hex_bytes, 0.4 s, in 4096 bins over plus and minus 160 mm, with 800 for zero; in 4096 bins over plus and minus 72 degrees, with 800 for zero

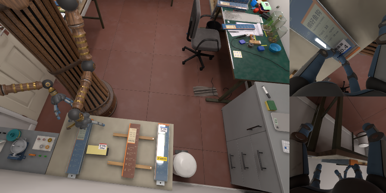R -721 1268 459, 36 74 -57, 91 -42 2, 195, tips 0 -110 179, 110 0 179, 0 109 179, -110 0 179. L -485 1211 320, -5 100 5, -99 -6 11, 195, tips 0 147 156, 6 1 175, 0 -140 160, -16 1 176. Base. Camera 1262, 0 90 43, 100 0 0

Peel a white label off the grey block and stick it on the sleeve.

8008008008008008000008008008008008008008008008008008008008008008008008008000008008008008008008008008008007B18017F4800800800
